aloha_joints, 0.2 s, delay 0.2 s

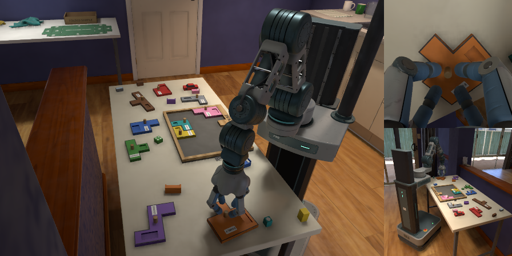R joints -3 8 23 129 0 28 -68, 527 -24 60, 0 0 -100, 46 89 0, 35, tips 0 -27 157, 27 0 158, 0 27 157, -27 0 158. Torso joints 579. Base. Camera 1063 204 729, -68 -47 -56, -58 81 3
[-0.044, 0.146, 0.410, 2.245, 0.002, 0.491, -1.193, 0.22, 0.000, -0.027, 0.157, 0.027, 0.000, 0.158, 0.000, 0.027, 0.157, -0.027, 0.000, 0.158, 0.579, 0.000, 0.000, 0.000]

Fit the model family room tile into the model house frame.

[-0.041, 0.142, 0.498, 2.234, 0.002, 0.411, -1.192, 0.12, 0.000, -0.018, 0.157, 0.019, 0.000, 0.158, 0.000, 0.019, 0.157, -0.017, 0.000, 0.158, 0.579, 0.000, 0.000, 0.000]
